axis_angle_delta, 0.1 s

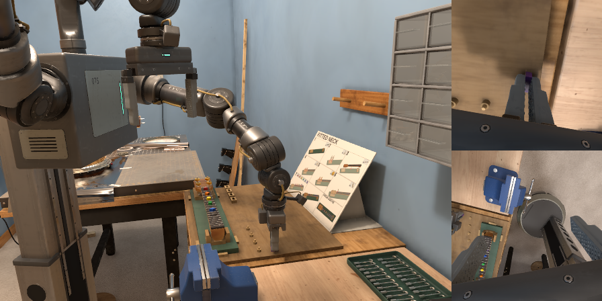R 382 -280 1342, 0 0 -100, -70 -72 0, 110. L 587 9 913, 0 0 -100, 14 -99 0, 7. Base. Camera 577 -877 1417, -13 96 -23, 99 13 -4

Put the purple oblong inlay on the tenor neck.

right position: 0.0 0.0 0.0
left position: -1.5 0.7 3.4; rotation: 0.00 -0.09 1.00 0.8; gripper: 0.0
base: 0.0 0.0 0.0
